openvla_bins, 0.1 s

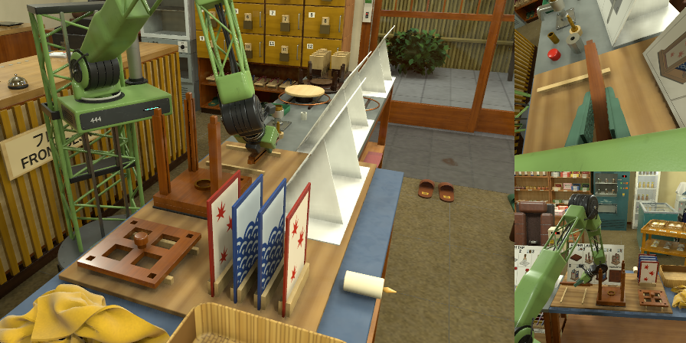R 26 -65 1308, 26 30 92, 92 20 -32, 19. Base. Camera 566, 1 -90 -43

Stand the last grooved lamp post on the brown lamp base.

126 121 120 132 124 147 22 128 128 128
